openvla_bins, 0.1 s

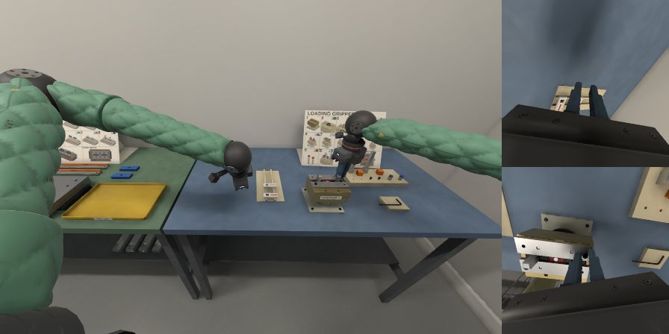R 361 30 670, 1 81 58, 94 -21 28, 13. L -40 58 658, 0 41 91, -19 -89 41, 15. Base. Camera 545, 0 -81 -58

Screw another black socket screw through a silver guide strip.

128 128 128 128 128 128 1 128 128 128 128 128 128 36 128 128 128
